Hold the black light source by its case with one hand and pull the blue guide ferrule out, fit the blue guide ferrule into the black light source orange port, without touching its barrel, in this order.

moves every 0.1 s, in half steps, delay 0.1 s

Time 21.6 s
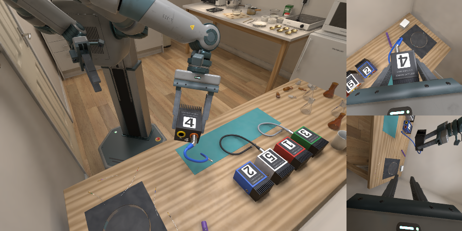C541 R432584386546546424531411466042e354486417 L510601348482587453402486510075e447502378

L557530473501448487500e470550481
L557530473501448487500e470552481
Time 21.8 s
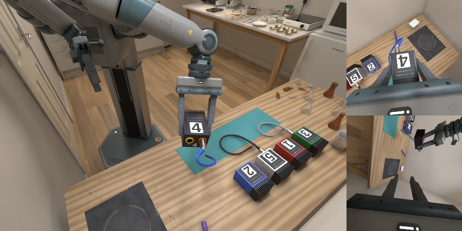C541 R432584386546546424531411466042e354486417 L516605345494587452401489493075e445506376

L558530475499450488500
L557536473501450487500
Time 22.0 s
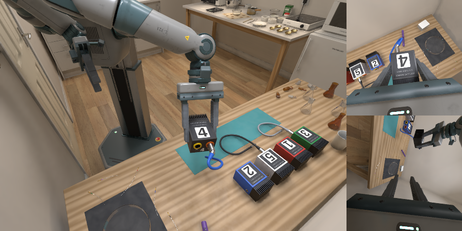C541 R432584386546546424531411466042e354486417 L521608342504588452403493479075e443510374

L558548469501450487500
L555562464500454490500
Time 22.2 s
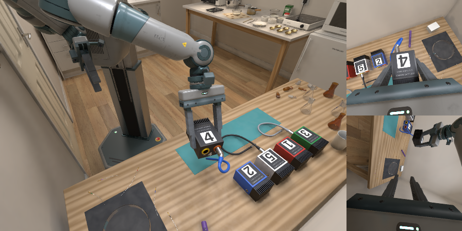C541 R432584386546546424531411466042e354486417 L525611340513587453406495466075e441514373

L548578459500462492500
L537586458499474494500
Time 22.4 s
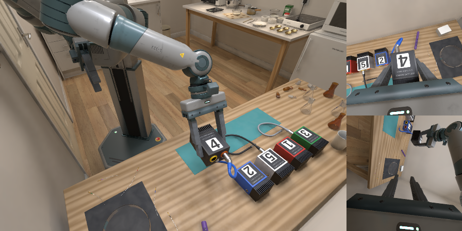C541 R432584386546546424531411466042e354486417 L530616337521587456411498455075e439520371

L527590458499484496500
L519590460
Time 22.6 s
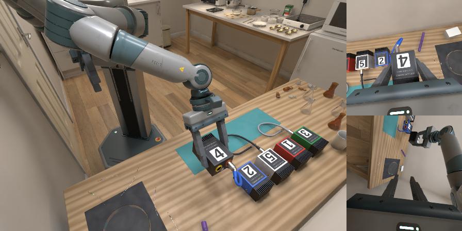C541 R432584386546546424531411466042e354486417 L533624333525587457414499448075e440526369

L513588462
L512586464
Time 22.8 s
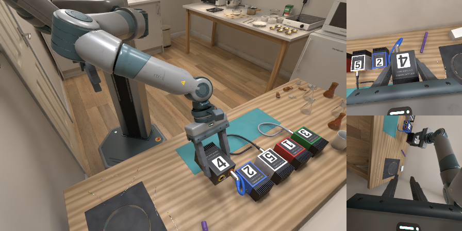C541 R433584386546546424531411466042e354486417 L535631330526587458415500447075e441533367

L510586465
L512586464
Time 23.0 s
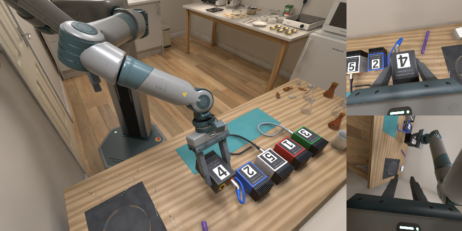C541 R432584386546546424531411466042e354486417 L536638327526587458416500446075e443539365

L510586465
L509578469500500498500
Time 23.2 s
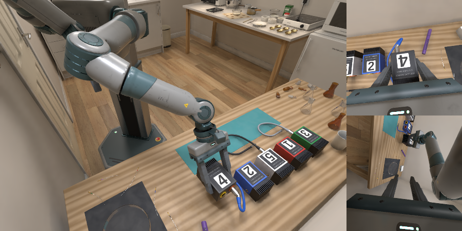C541 R432584386546546424531411466042e354486417 L537646324526587458416499446075e445545364

L505564478
L501548487
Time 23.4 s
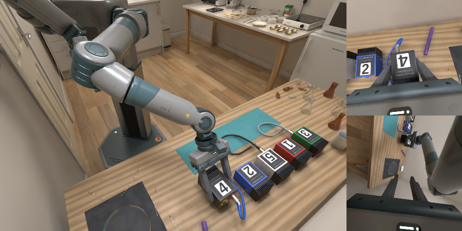C541 R433584386546546424531411466042e354486417 L538653321526587458416500446075e447551364

L499532496e514528499
L498520500
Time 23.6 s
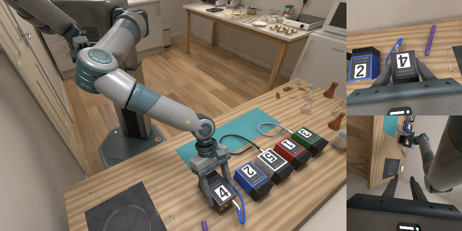C541 R433584386546546424531411466042e354486417 L538657320527587458416500446075e447555364

hold
hold
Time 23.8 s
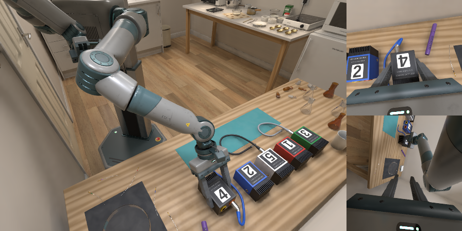C541 R432584386546546424531411466042e354486417 L538659320527587458416500446075e448556363

hold
hold
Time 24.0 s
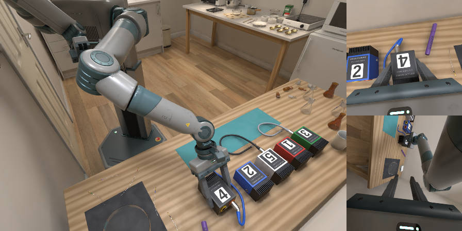C541 R432584386546546424531411466042e354486417 L538659320527587458416500446075e448556363

L499494502
hold
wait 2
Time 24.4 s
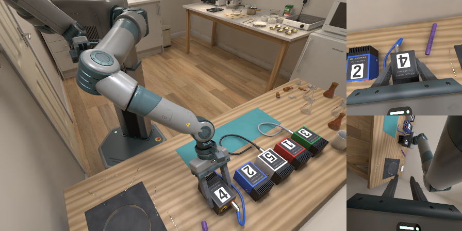C541 R432584386546546424531411466042e354486416 L538659320527587458416500446075e448556363

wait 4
L499496502500500500527
hold
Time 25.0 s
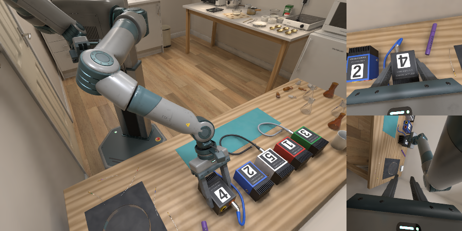C541 R432584386546546424531411466042e354486417 L538659320527587458416500447075e448556363

hold
hold
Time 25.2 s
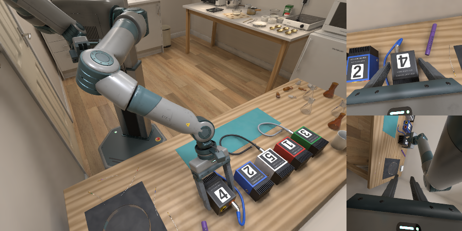C541 R432584386546546424531411466042e354486417 L538658319527587458415500447102e448556363

hold
R499498502
L499494502
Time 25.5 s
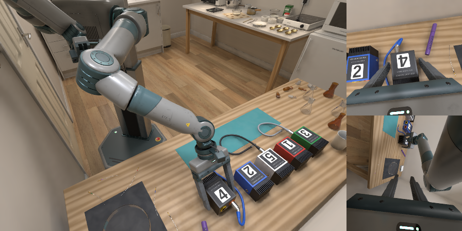C541 R432584386546546424531411466042e354486417 L538658320527587458416500447102e448556363

L499480504
L499460502
L499430502
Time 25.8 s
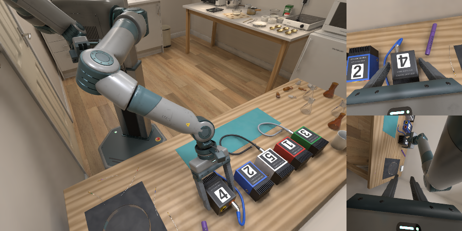C541 R432584386546546424531411466042e354486417 L538658320527587458416500447102e448556363

L499404502
L497388503
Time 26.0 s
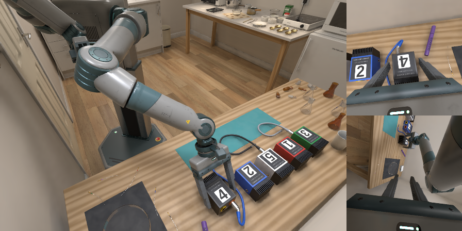C541 R432584386546546424531411466042e354486417 L538654320527587458416500446102e448553363

L497386505
L497402503
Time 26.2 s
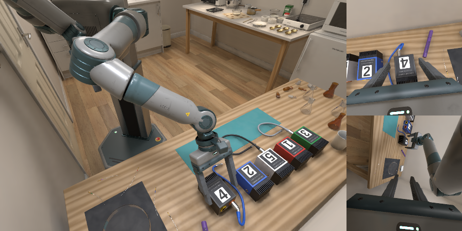C541 R432584386546546424531411466042e354486417 L538646320527586458416500446102e447546364

L499422502
L500452502
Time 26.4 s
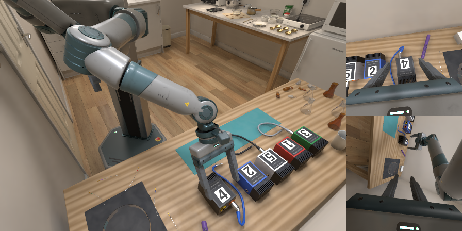C541 R432584386546546424531411466042e354486417 L538637320527586458416500447102e446540365

hold
hold
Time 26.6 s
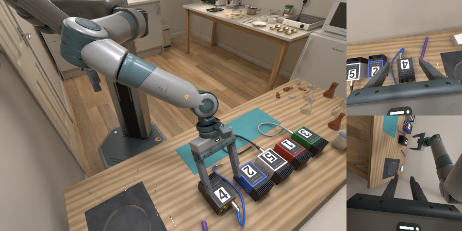C541 R432584386546546424531411466042e354486417 L538633320527587458415500447102e445536365

L499494502
hold
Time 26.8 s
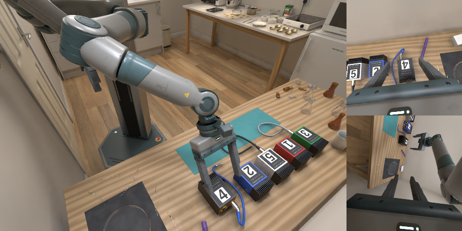C541 R432584386546546424531411466042e354486417 L538632320527587458416500446102e445536365

hold
hold
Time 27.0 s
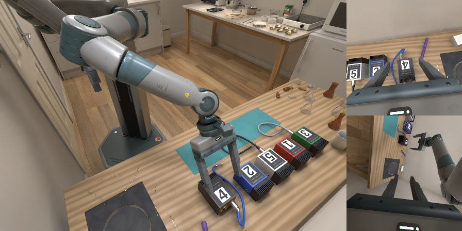C541 R432584386546546424531411466042e354486417 L538632320527587458416500446102e445536365

hold
hold
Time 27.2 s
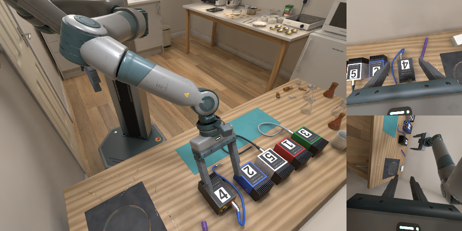C541 R432584386546546424531411466042e354486417 L538632320527587458416500446102e445536365

hold
hold
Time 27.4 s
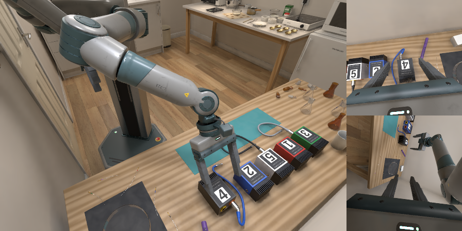C541 R432584386546546424531411466042e354486417 L538632320527587458416500446102e445536365

hold
hold
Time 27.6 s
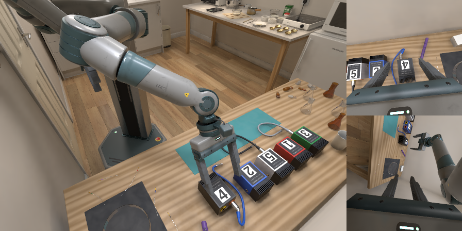C541 R432584386546546424531411466042e354486417 L538632320527587458416500446102e445536365

done
